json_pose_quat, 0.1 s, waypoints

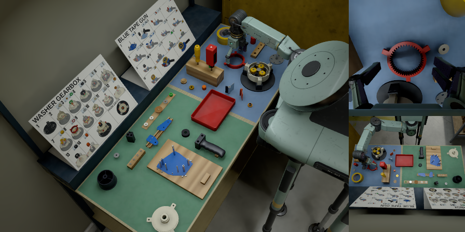R 624 -421 43, 0 0 -100, -16 -99 0, 116. Base. Camera 39 795 1343, 40 -45 -80, -82 -56 -10
{"arm": {"position": [0.624, -0.421, 0.043], "rotation": [0.002, -0.997, 0.081, 0.000], "gripper": 0.116}, "base": [0.000, 0.000, 0.000]}

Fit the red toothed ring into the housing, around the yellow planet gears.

{"arm": {"position": [0.624, -0.421, 0.031], "rotation": [0.001, -0.997, 0.081, -0.002]}}
